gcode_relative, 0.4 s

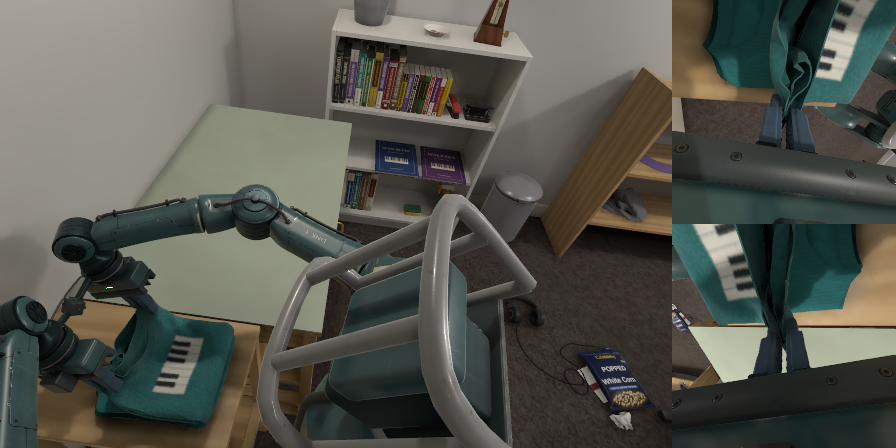R 537 -143 127, -33 -6 -94, 92 19 -33, 6. L 508 10 124, -33 -7 -94, -92 -19 34, 7. Base. Camera 115 175 826, 12 -70 -71, -96 -26 9

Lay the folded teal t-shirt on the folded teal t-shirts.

T1 G91 G1 X7.2 Y2.2 Z-22.0 A0.0 B0.0 C0.0 S4.2
T2 G91 G1 X8.2 Y2.3 Z-21.2 A0.0 B0.0 C0.0 S4.4
